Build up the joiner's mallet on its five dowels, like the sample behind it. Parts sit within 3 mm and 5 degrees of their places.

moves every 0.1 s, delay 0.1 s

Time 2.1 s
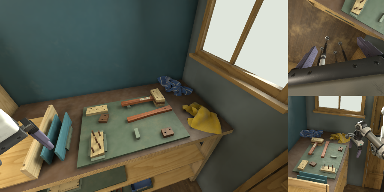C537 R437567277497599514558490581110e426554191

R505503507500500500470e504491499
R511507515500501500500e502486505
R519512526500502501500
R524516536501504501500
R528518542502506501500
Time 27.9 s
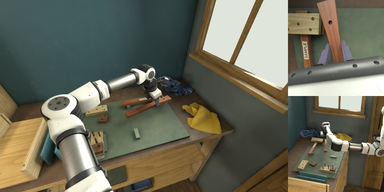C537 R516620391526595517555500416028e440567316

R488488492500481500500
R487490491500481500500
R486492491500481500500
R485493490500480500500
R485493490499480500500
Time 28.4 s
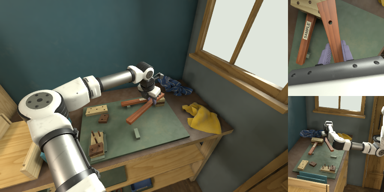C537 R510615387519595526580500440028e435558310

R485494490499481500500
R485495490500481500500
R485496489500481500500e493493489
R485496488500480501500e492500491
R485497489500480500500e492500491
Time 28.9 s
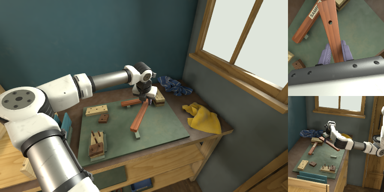C537 R502612381509595530596500472028e431551303

R485498489500480500500e493498491
R485498488499481500500e492505493
R484498488499481500500e493505494
R484499489500481500500
R485499488500480500500
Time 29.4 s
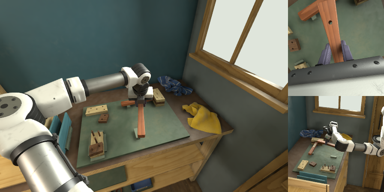C537 R494611375498595531600500508028e427552299

R485500487500480501500e495500494
R484500488499481500500e493509496
R484500488499481500500e494506495
R484499488500480500500
R485499487500480500500
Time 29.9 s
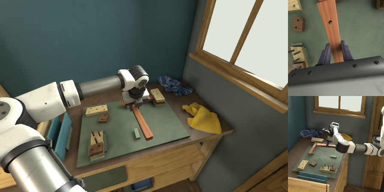C537 R485611369487595528591500542028e424553295

R485500487500481500500
R485500487499481500500
R485500487499481500500e494507496
R485500487500480500500e493513497
R485501487500480500500e495507496
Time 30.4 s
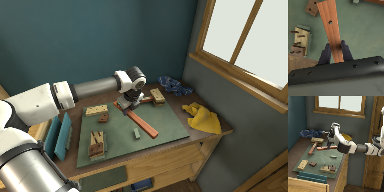C537 R477611362478595521570500571028e422552292

R485501487500480501500
R485501487500481500500
R485502487500481500500
R485502487499481500500
R486502487499480500500
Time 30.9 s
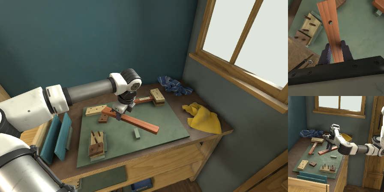C537 R470612355471595513540500592028e419552288

R486502487500480500500
R486503487500481500500
R486504487500481500500
R487505487500480500500
R487506487500480500500
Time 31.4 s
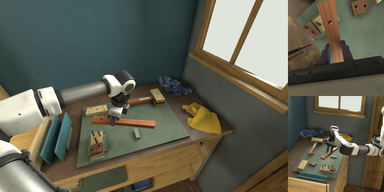C537 R462614349469595502505500600028e418551284

R487507487500481500500
R486512487500482500500
R487517487500484500500
R491519491500490499500
R495518496500495499500
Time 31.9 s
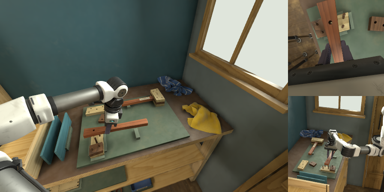C537 R455620342470595492473500596028e415552280

R499512499
hold
R500500500
hold
R500500500
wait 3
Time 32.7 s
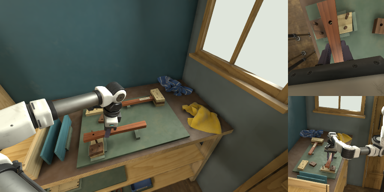C537 R455625341470595491471500596028e414555279

R501501500
R501502500501500500500
R501503500
R500502499
R500502499
R500501500
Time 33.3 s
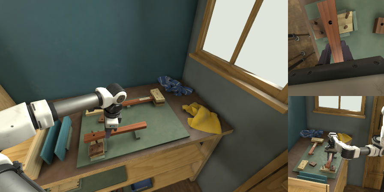C537 R455626341470595492471499596028e414555279

R500501501
hold
R501501501
R501502500
hold
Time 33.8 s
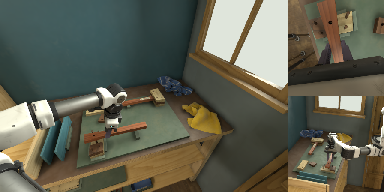C537 R455626342470595491471499596028e414555280

R500502500
hold
hold
hold
R500504500
R500508501
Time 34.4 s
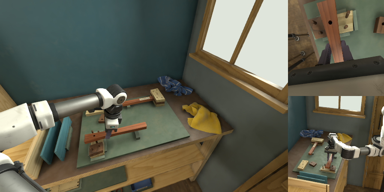C537 R455627341470595492471499596028e414556279

R500510501500500499500e498508501
R500509500e498509501
R500509500
R500508500
R500508499
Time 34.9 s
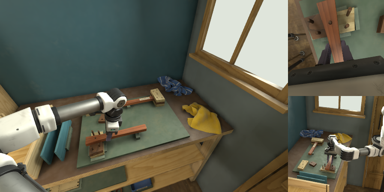C537 R455632342471595492471499596028e413559280

R501508498
R501507499
R501505500
R500503500
R500502500
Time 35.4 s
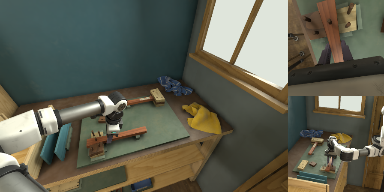C537 R455636341471595492471499596028e413561281

hold
hold
R500502500500500500516
hold
hold
R499501500
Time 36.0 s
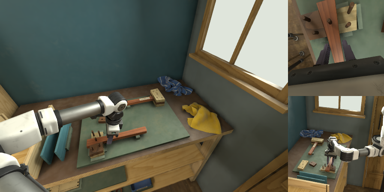C537 R455636341471595492471500596042e413561281

hold
hold
hold
hold
R500490500
R500481503500501500500
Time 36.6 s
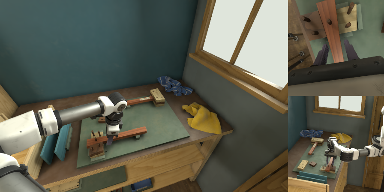C537 R455636341471595492471500596044e413561281

R496476515502503499500
R493477529505506497525
R490484539510508495500
R489493543511510495500
R487499546505510499500
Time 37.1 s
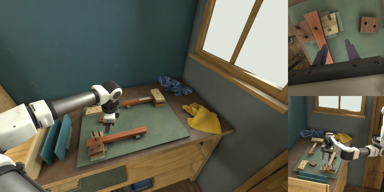C537 R452626354476597504480491598055e413558280

R485501547497510504500
R485502544492509507500
R485503538490507508500
R488506528493504506500
R491509518497502503500
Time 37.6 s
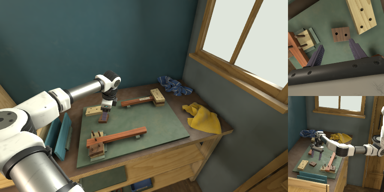C537 R444626376470595499495499600069e421560295

R495507508500501501500
R498502502
hold
hold
R501507501500500500505
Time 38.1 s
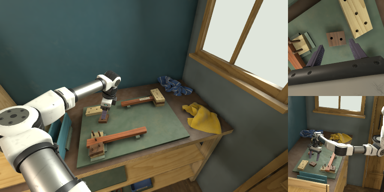C537 R443629379468595499497500600069e423562299

R501515501
R500522501
R498524500
R496521500
R496516500
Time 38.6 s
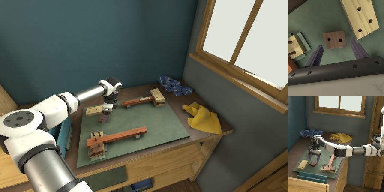C537 R442638379468595499496500600074e423566300

R497508500
hold
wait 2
R500500500500500500460
R500500500500500500460
R500500500500500500460
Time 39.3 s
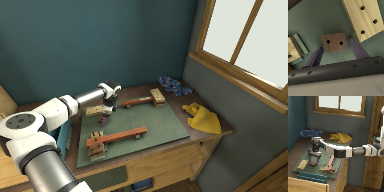C537 R441641379468595499496500600074e423568300

hold
R500500500500500500460
R500500500500500500490
R500500500500500500490
R500500500500500500490
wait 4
R500491500
R500482500500501500500
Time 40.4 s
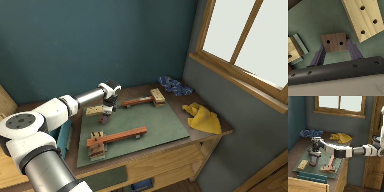C537 R441640379468595499496500600057e423568300

R500474499500506500500e497490493
R500472498500511499500
R499476495501515499500
R499480493501518499500
R499485490501519499500
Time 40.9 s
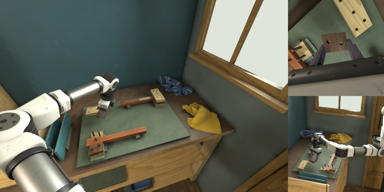C537 R441628378469595505514499599057e421562295

R500487488501518498500
R500490486502518498500
R499492485502518498500
R499494484502518499500
R499495483501518500500
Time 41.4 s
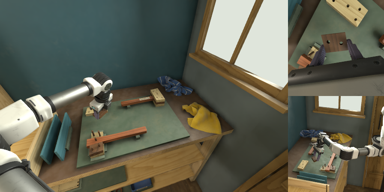C537 R441622371475595518546495589057e414559282

R499497482501519500500
R499498482500519500500
R499499482500518501500
R499500481499518502500
R499500481499518502500
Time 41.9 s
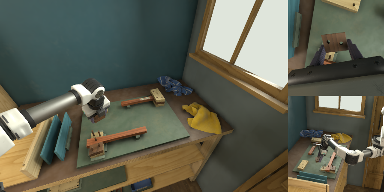C537 R440621361482595526573496568057e409559268

R499500481499518502500
R499501481499519502500
R499501481499519502500
R499501481499517501500
R500503481499514500500
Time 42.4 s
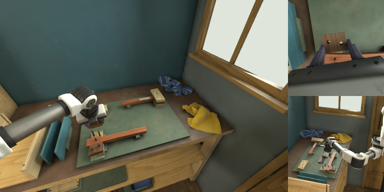C537 R440621351487595530592500540057e406560255

R500506484499510500500
R499508489499505500500
R499506494500502500500
R500504498
hold
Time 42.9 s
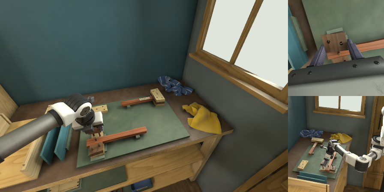C537 R440624345491595530596500528057e405563247

hold
hold
R500502499499499500500
R500504499
R500504500
R500503500
